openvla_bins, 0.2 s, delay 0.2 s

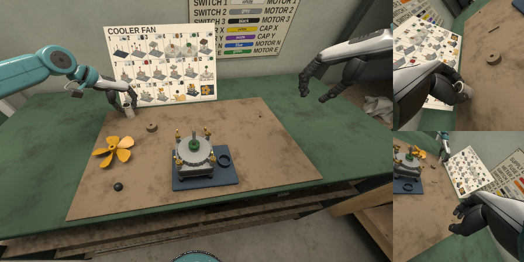R 288 -90 348, 0 67 75, -71 -52 47, 24, tips 15 28 125, 23 66 126, 6 67 126. L -265 -90 547, 1 66 75, -77 48 -42, 24, tips 15 -27 125, 24 -67 126, 6 -67 126. Base. Head 0 48. Camera 401, 0 -67 -74

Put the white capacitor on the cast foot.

128 128 128 128 128 128 63 128 128 128 128 128 128 128 128 128 128 123 122 128 128 128 26 128 128 128 128 128 128 128 128 128 128 128 128 128 128
